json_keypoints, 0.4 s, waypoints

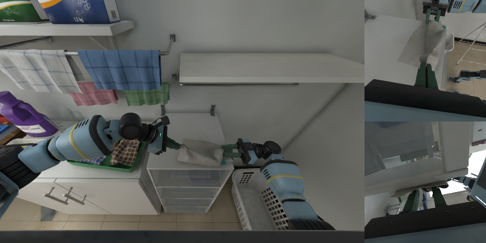R 476 -200 910, -1 100 0, -100 -1 0, 30. L 461 25 966, 13 -69 -72, -99 -3 -15, 2. Base. Head 0 43. Camera 152 0 1397, 73 0 -68, 0 -100 0
{"right": {"points": [476.4, -319.7, 909.1, 500.9, -199.6, 909.5, 450.4, -199.9, 909.6]}, "left": {"points": [445.4, 107.2, 1052.0, 450.1, 24.5, 964.5, 471.8, 25.2, 967.8]}, "base": [0.0, 0.0, 0.000], "head": [0.001, 0.749]}

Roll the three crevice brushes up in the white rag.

{"right": {"points": [476.3, -335.0, 911.3, 500.9, -214.8, 911.8, 450.4, -215.1, 911.8]}, "left": {"points": [445.6, 107.3, 1051.7, 449.8, 24.5, 964.1, 472.5, 25.2, 967.6]}, "base": [0.0, 0.1, 0.000], "head": [-0.002, 0.748]}
